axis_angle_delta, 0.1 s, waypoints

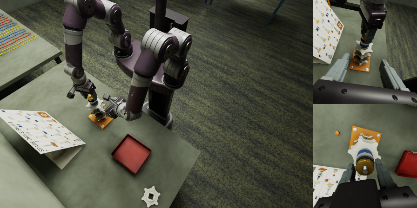R 391 -164 261, -1 0 -100, -38 92 0, 49. L 393 -1 335, -1 -82 -58, -100 2 -1, 71. Base. Camera 585 408 1001, -45 -27 -85, -57 82 4

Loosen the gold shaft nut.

right position: -0.1 0.0 0.0; rotation: 0.02 0.01 -1.00 2.3; gripper: 0.9
left position: 0.0 0.0 0.0; rotation: 0.20 -0.37 0.91 0.7
base: 0.0 0.0 0.0
